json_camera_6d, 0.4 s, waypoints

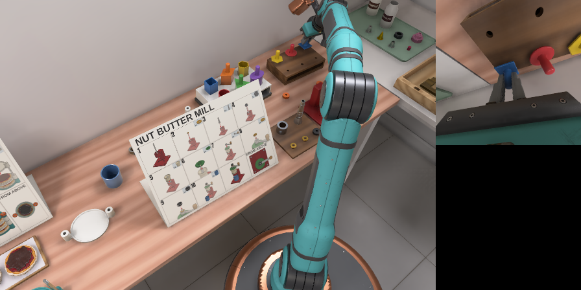R 364 -433 1481, -18 21 96, -92 32 -24, 15. Base. Camera 1006, 0 -60 -80
{"arm": {"position": [0.364, -0.433, 1.481], "rotation": [0.362, 0.922, -0.134, -0.916, 0.325, -0.237], "gripper": 0.015}, "base": [0.000, 0.000, 0.000]}

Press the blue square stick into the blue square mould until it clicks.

{"arm": {"position": [0.349, -0.464, 1.415], "rotation": [0.351, 0.927, -0.136, -0.919, 0.312, -0.240], "gripper": 0.010}, "base": [0.000, 0.000, 0.000]}
